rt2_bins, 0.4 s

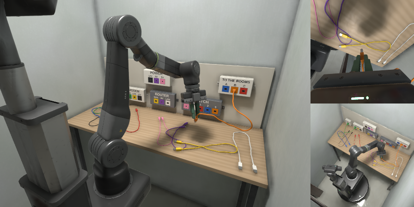R 410 -249 164, -17 -23 -96, 63 -77 7, 11. Base. Camera -345 -433 555, 81 43 -39, 46 -89 -2

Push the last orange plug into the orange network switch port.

0 140 126 120 47 146 106 255 128 128 128
